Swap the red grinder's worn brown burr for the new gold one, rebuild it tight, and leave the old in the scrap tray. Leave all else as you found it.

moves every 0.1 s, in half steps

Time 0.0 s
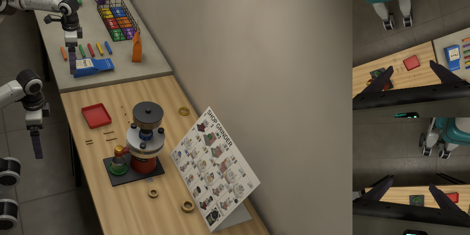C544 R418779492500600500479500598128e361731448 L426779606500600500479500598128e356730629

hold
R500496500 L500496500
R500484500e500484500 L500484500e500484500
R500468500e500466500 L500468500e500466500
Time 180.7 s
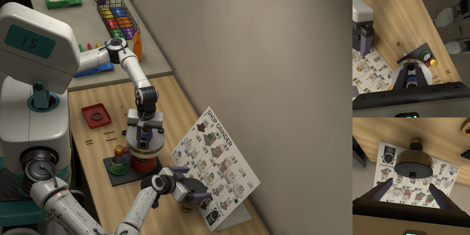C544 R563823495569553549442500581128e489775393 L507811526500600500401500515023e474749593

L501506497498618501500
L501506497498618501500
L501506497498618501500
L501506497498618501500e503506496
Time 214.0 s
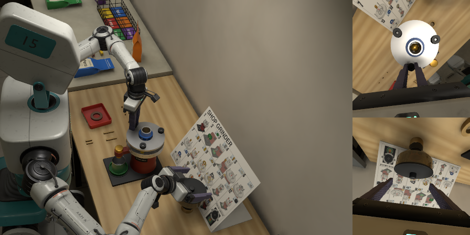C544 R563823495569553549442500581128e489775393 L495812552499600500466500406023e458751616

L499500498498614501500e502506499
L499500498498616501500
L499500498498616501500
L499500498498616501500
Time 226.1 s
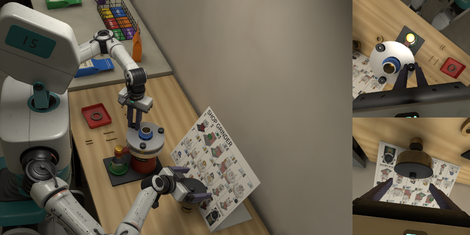C544 R563823495569553549442500581128e489775393 L496813552500600500409500542023e458755616

L499500498498616501500
L499500498498618501500
L499500498498618501500
L499500498499612503500
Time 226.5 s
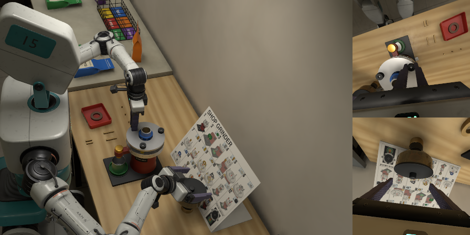C544 R563823495569553549442500581128e489775393 L496813552500600500487500599023e458757616

L499500498499596503500
L499500498500576500500
L499500498500546500500
hold
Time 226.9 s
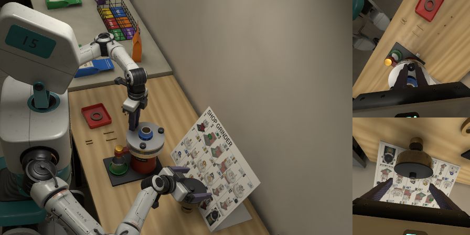C544 R563823495569553549442500581128e489775393 L496813552500600500540500592023e459759616

hold
hold
L499500498500504500517
hold
hold
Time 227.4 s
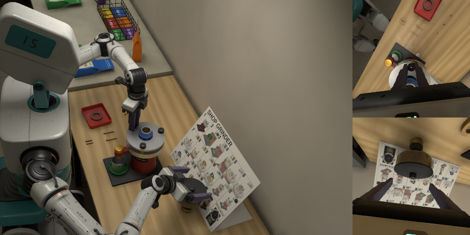C544 R563823495569553549442500581128e489775393 L495813552500600500541500591025e459759616

hold
R500510500 L501490502e498488501
R500528500 L501470502
R500546500 L500460504
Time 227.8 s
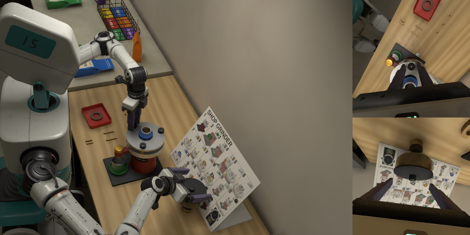C544 R563826495569553549442500581128e489777393 L495810552500600500542500591040e459756616

R500556500 L495462513
R500558500 L490472534
R498556501e484556508 L481484558
R498548501e472576507 L474494579
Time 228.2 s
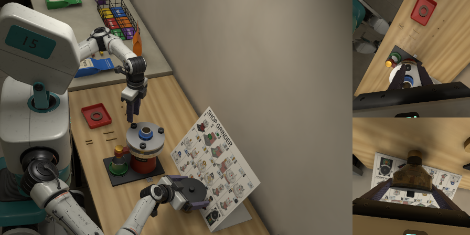C544 R563838495569553549442500581128e487786395 L493803559500600500542500591040e453754620

R499540498e470570506 L470500590
R501526497500500500476e478546506 L467506593
L468510595
L469512593
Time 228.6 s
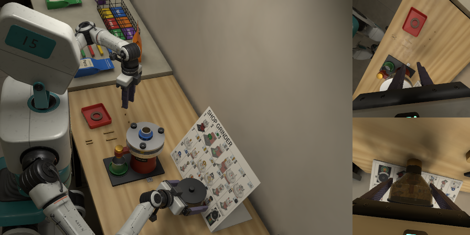C544 R563844495569553549442500581128e483796396 L486804580500600500542500591040e435757632

L471512587
L477510571
L486506549
L493504526
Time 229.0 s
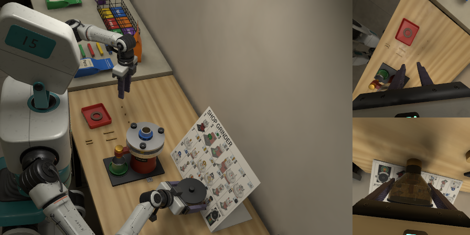C544 R563844495569553549442500581114e483796396 L481807595500600500542500591040e421759636

L496502511
R500488500
R500468500
R497444504500498500500
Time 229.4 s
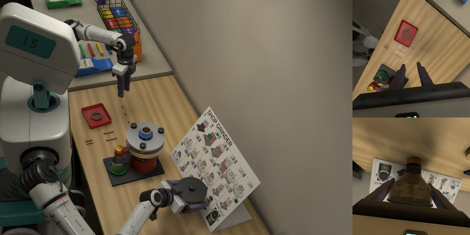C544 R563841495569553549442500581114e483795395 L481807597500600500542500591040e420760636

R490426511500494500500
R478416524500490500500
R465416537500486500500
R455422549500484500500
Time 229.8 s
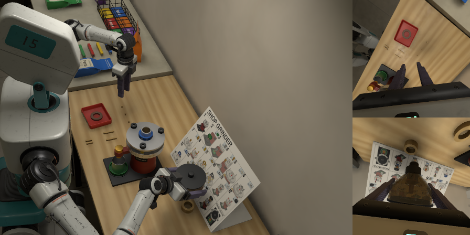C544 R559824500565553554436500577114e486787394 L481807597500600500542500591040e420760636

R449428556500484500500
R445432560502486499500
R444436563502486499500
R442438564500484500500
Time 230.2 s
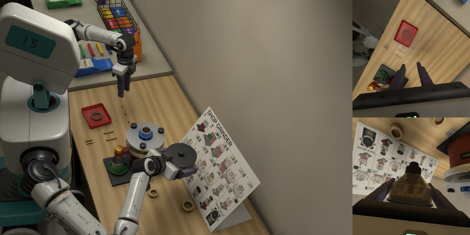C544 R547809513559553561428500569114e492782398 L481807597500600500542500591040e420759636

R440440565500484500500
R440442565500484500500
R438442565500484500500
R438444565500486500500
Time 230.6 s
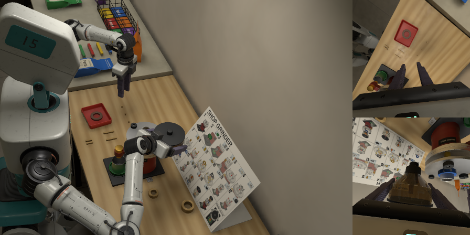C544 R533796527551553567420500560114e499778409 L481807597500600500542500591040e421759636

R438446565500486500500
R437450566502484499500
R436456564502484499500
R443470557500488500500
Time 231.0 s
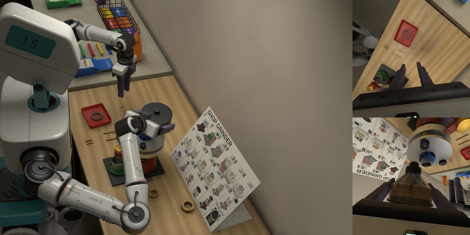C544 R519785542543553573414500551113e505772423 L481807597500600500542500591040e421759636

R457488545500490500500
R472508529501492502500
R486520513
R497520504
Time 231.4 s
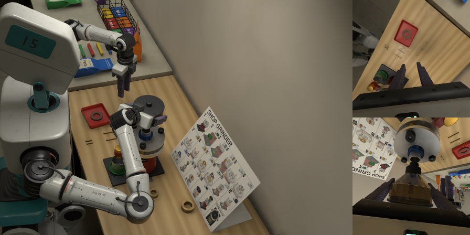C544 R513786549539553575411500546114e507773429 L481807597500600500542500591040e420759636

hold
hold
hold
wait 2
R500504500495500503500
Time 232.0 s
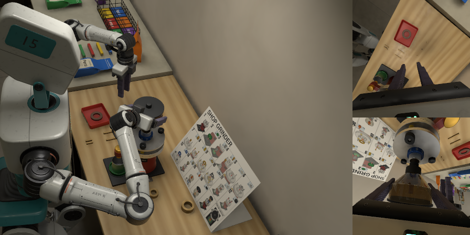C544 R512787549539553575411500546114e507773429 L481807597500600500542500591040e420759636

R501510502486500507500
R499512503480500510500
R498510501487500506500
R500506500
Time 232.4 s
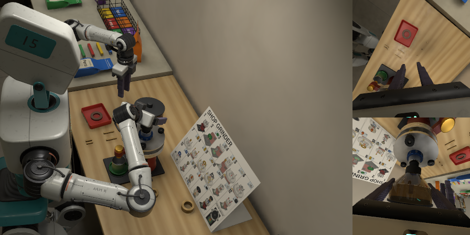C544 R513789549536563569411500546113e508769433 L481807597500600500542500591040e420759636

R501504502
R502504504
R503504505
R503504505
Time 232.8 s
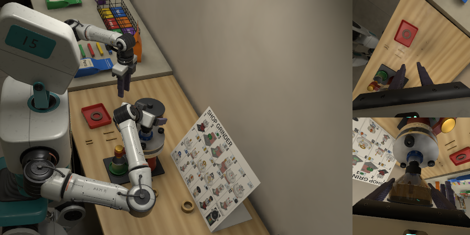C544 R513790550536563569411500546113e508770434 L481807597500600500542500591040e420759636

R501502502504500498500
R498502496507500497500
R497502493509500496500
R497502493509500496500
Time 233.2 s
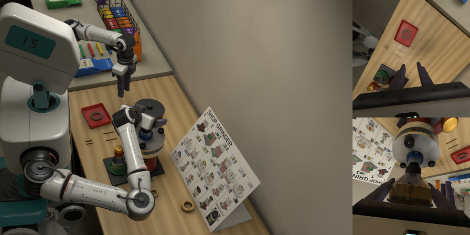C544 R513791549537559572411500546113e507772432 L481807597500600500542500591040e420760636

R497502493508500494500
R497504493508500494500
R496506495507498497500
R499508498
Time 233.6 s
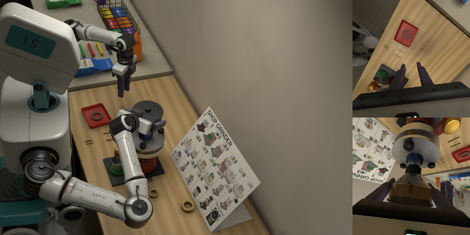C544 R512792548539553575411500546113e506776428 L481807597500600500542500591040e420760636

R500510500
hold
hold
R499502498500502500515
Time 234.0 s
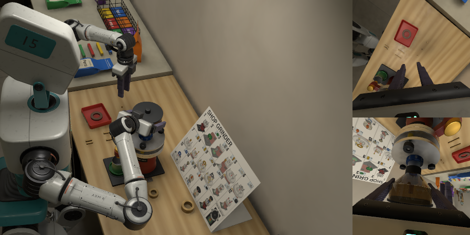C544 R512793548539553576411500545113e506777427 L481807597500600500542500591040e420759636

hold
hold
hold
hold
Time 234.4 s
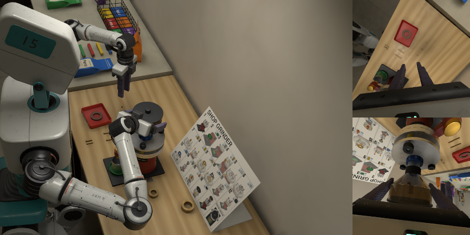C544 R512794548539553575411500546128e506778427 L481807597500600500542500591040e420760636

hold
R501496502
R501478502
R500458500
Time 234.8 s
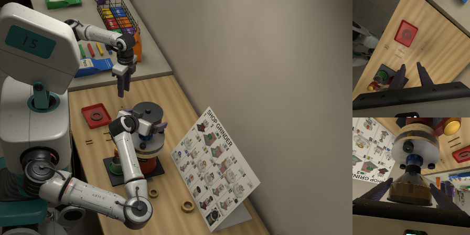C544 R512793548539553575411500546128e506776428 L481807597500600500542500591040e420760636

R500440500
R500430500
R501426497
R501430493
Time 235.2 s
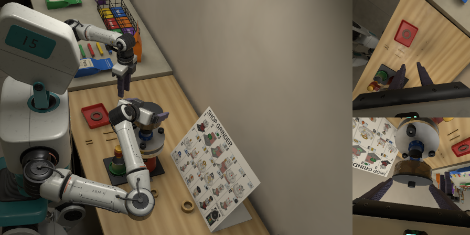C544 R512777548539553575411500546128e507767430 L481807597500600500542500591040e420759636

R500442478
R501458457
R504472429
R505484409
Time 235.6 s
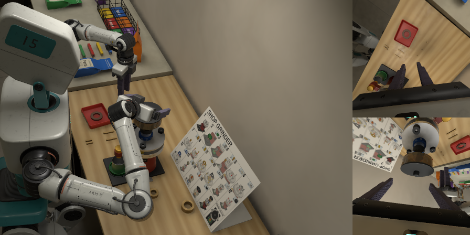C544 R512767538539553575411500546128e506761421 L481807597500600500542500591040e420760636

R506496402
R504504403
R504508407
R504510416
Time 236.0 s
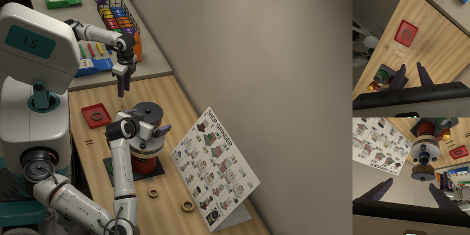C544 R513767517539553575411500546128e495764399 L481807597500600500542500591040e420760636

R503510437
R501506462
R502504481
R502502495
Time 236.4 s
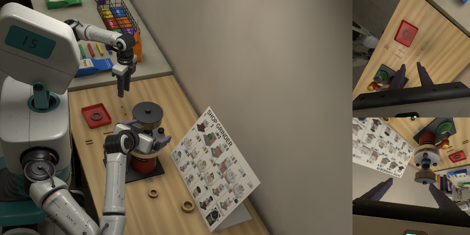C544 R514769507539553575411500546128e486766388 L481807597500600500542500591040e420760636

hold
hold
hold
hold
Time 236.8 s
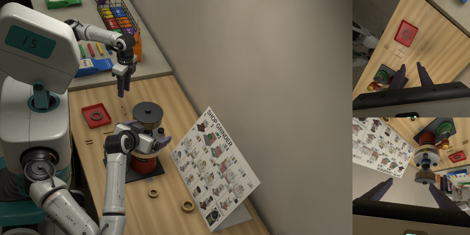C544 R514769507539553575411500546128e486766388 L481807597500600500542500591040e420760636

hold
hold
hold
hold
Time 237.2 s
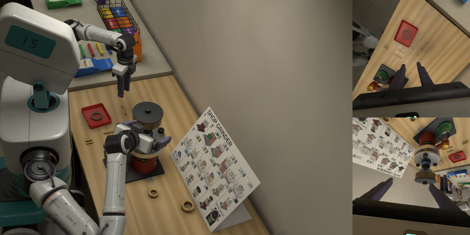C544 R514769507539553575411500546128e486766388 L481807597500600500542500591040e420759636

hold
hold
hold
hold
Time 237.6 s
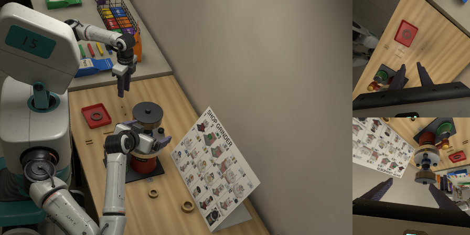C544 R514769507539553575411500546128e486766388 L481807597500600500542500591040e420759636

done
